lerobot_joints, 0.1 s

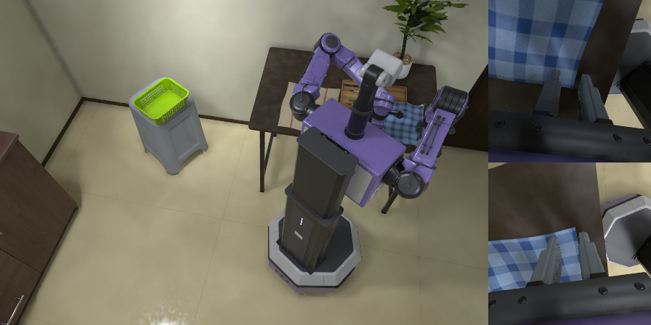R joints 139 -12 11 104 13 -38 -97, 484 -126 774, 2 1 -100, -86 -51 -2, 27. L joints 110 27 60 120 74 76 6, 378 59 774, 1 1 -100, -86 -50 -2, 27. Torso joints 634. Base. Camera -754 -348 2186, 35 42 -84, 73 -69 -4
{"right_j1.pos": 139.1, "right_j2.pos": -12.0, "right_j3.pos": 11.3, "right_j4.pos": 104.0, "right_j5.pos": 12.6, "right_j6.pos": -37.7, "right_j7.pos": -96.7, "right_grip.pos": 29, "left_j1.pos": 110.1, "left_j2.pos": 27.0, "left_j3.pos": 59.8, "left_j4.pos": 119.9, "left_j5.pos": 74.0, "left_j6.pos": 75.6, "left_j7.pos": 6.1, "left_grip.pos": 28, "t1.pos": 634.3, "forward.pos": 0.0, "left.pos": 0.0, "turn_left.pos": 0.0}

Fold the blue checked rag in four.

{"right_j1.pos": 138.2, "right_j2.pos": -12.1, "right_j3.pos": 11.2, "right_j4.pos": 103.8, "right_j5.pos": 12.4, "right_j6.pos": -36.9, "right_j7.pos": -96.9, "right_grip.pos": 29, "left_j1.pos": 109.3, "left_j2.pos": 26.7, "left_j3.pos": 59.3, "left_j4.pos": 119.6, "left_j5.pos": 73.4, "left_j6.pos": 75.0, "left_j7.pos": 6.6, "left_grip.pos": 28, "t1.pos": 634.3, "forward.pos": 0.0, "left.pos": 0.0, "turn_left.pos": 0.0}
